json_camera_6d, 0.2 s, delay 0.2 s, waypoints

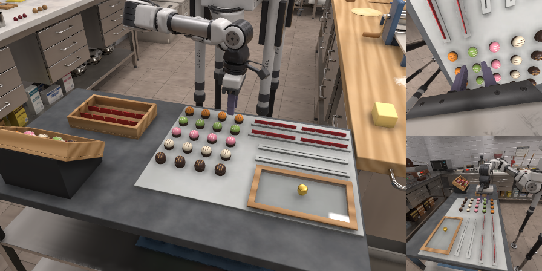R 88 -85 969, -1 80 60, -28 57 -77, 32. Base. Camera 603, 0 -81 -59
{"arm": {"position": [0.088, -0.085, 0.969], "rotation": [0.959, 0.181, -0.218, -0.283, 0.571, -0.770], "gripper": 0.032}, "base": [0.000, 0.000, 0.000]}

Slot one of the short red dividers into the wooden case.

{"arm": {"position": [0.198, -0.060, 0.950], "rotation": [0.960, 0.169, -0.223, -0.279, 0.580, -0.765], "gripper": 0.032}, "base": [0.000, 0.000, 0.000]}
